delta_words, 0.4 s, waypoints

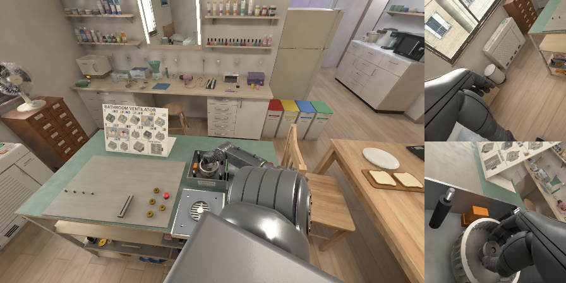R -18 683 564, 0 100 0, -67 0 74, 21, tips 13 23 104, 20 56 105, 5 57 105, -9 36 47, -18 35 43. L -487 336 -297, 0 100 0, 89 0 -46, 81, tips 13 10 103, 18 -89 104, 3 -90 105, -11 -90 102, -24 -88 86. Base. Head -62 42. Camera 757, 0 67 74, 100 0 0

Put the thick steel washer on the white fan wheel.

R left 1 down 11 tipaway 0 close 14t502518494i499493498m500490496r500500500l501499501 L right 0 B501500500 E501500
